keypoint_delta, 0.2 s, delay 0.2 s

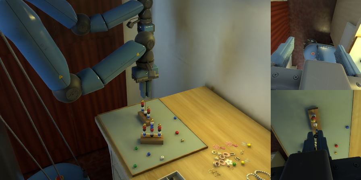R 24 556 898, 0 100 0, 91 0 42, 9. L 37 498 1265, 0 100 0, 37 0 -93, 94. Base. Camera 695, -1 51 86, 100 3 0

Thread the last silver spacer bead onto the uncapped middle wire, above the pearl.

R501499494504501500496501497 L500500500 B500500500
